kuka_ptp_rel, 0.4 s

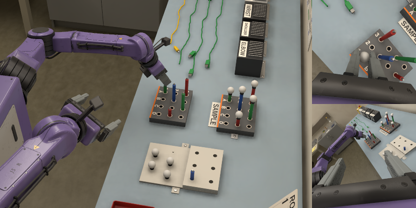R joints 144 44 69 127 133 24 9, 370 68 411, 20 88 -44, 85 -38 -37, 94. L joints 144 110 37 105 -100 -85 -113, 455 601 88, 38 29 -88, 61 -80 -1, 23. Torso joints 723. Camera 656 -788 1264, -12 72 -68, 99 16 0

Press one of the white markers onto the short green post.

R: PTP_REL {A1 -0.17, A2 -0.38, A3 0.02, A4 -0.32, A5 0.03, A6 -0.04, A7 -0.02}
L: PTP_REL {A1 -0.46, A2 -0.71, A3 -3.17, A4 -1.46, A5 -2.24, A6 4.57, A7 -0.52}
L: GRIP(0.0)
